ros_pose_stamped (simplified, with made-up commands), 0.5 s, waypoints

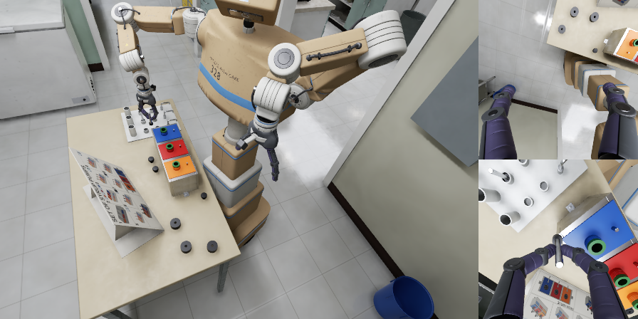R 275 -341 205, 1 0 -100, -46 89 -1, 3, tips 0 -10 145, 0 9 146. L 287 331 517, 0 0 -100, 0 -100 0, 126, tips 0 75 146, 0 -74 147. Base. Camera 688 586 1093, -49 -39 -78, -71 70 10
right_pose: {position: {x: 0.2755, y: -0.3407, z: 0.2046}, orientation: {x: -0.237, y: 0.971, z: -0.003, w: 0.004}}
right_gripper: {position: 0.0028}
right_thumb: {thumb_x: 0.0000, thumb_y: -0.0099, thumb_z: 0.1449}
right_index: {index_x: 0.0000, index_y: 0.0095, index_z: 0.1461}
left_pose: {position: {x: 0.2867, y: 0.3311, z: 0.5173}, orientation: {x: -1.000, y: -0.001, z: 0.001, w: 0.000}}
left_gripper: {position: 0.1261}
left_thumb: {thumb_x: 0.0000, thumb_y: 0.0745, thumb_z: 0.1460}
left_index: {index_x: 0.0000, index_y: -0.0741, index_z: 0.1465}
base: {forward: 0.0000, left: 0.0000, turn_left: 0.000}

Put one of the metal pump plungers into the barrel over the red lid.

right_pose: {position: {x: 0.2908, y: -0.1816, z: 0.2295}, orientation: {x: -0.237, y: 0.971, z: -0.001, w: 0.001}}
right_gripper: {position: 0.0000}
right_thumb: {thumb_x: 0.0000, thumb_y: 0.0140, thumb_z: 0.1311}
right_index: {index_x: 0.0000, index_y: -0.0271, index_z: 0.1214}
left_pose: {position: {x: 0.2870, y: 0.3327, z: 0.5168}, orientation: {x: -1.000, y: -0.001, z: 0.001, w: 0.000}}
base: {forward: 0.0000, left: -0.0002, turn_left: 0.000}
